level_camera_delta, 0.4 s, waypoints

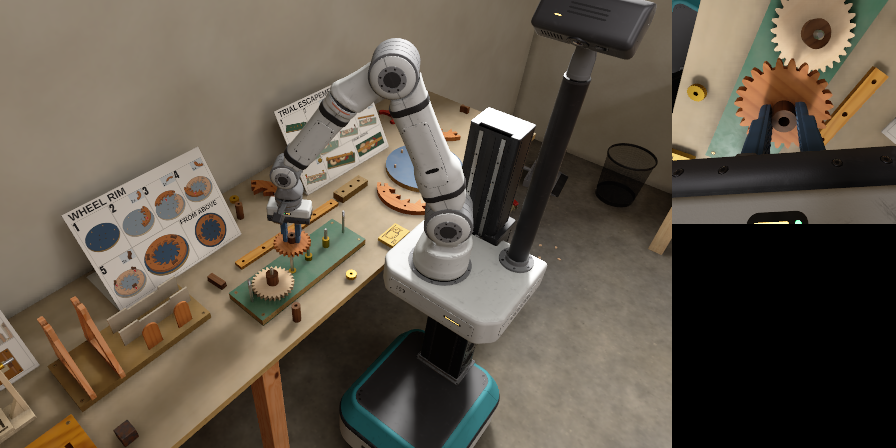R -119 983 1028, 0 100 1, -99 0 15, 23. Base. Camera 1113, 0 67 74, 100 0 0

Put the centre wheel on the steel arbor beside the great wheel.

R496511497499500500477 B500500500
